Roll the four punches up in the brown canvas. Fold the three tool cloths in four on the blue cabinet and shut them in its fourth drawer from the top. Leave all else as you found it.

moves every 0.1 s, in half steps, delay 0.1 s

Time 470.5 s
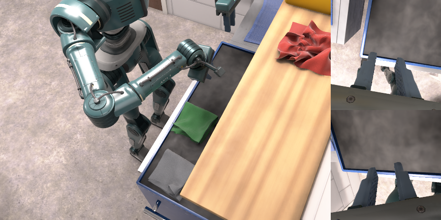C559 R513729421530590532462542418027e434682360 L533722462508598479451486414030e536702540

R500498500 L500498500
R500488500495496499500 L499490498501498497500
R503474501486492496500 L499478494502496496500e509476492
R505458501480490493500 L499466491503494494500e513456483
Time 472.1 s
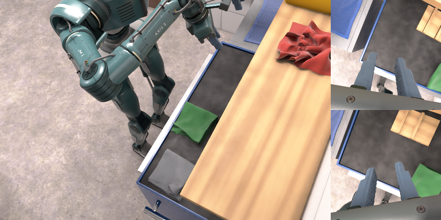C559 R519682416544589507513501401030e440656366 L539682451534593490471500404030e536653526

R534438475500470493500 L530444476496488489500e471434487
R538460473500470493500 L535462473496488489500e476450482
R542482473500472493500 L543482470497488488500e483474475
R551496468501478495500 L552494465498488489500e492494466
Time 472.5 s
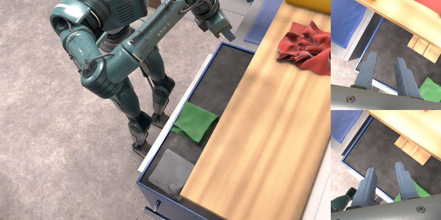C559 R528672410546587518535500406030e442656367 L547673445543590491480500402030e531642522

R562500464501480495500 L562500459497488490500e495504459
R572502461501482495500 L572506453497490490500e495508452
R573504458502482496500 L577512453499490491500e492512447
R564504463502486496500 L566512459499492491500
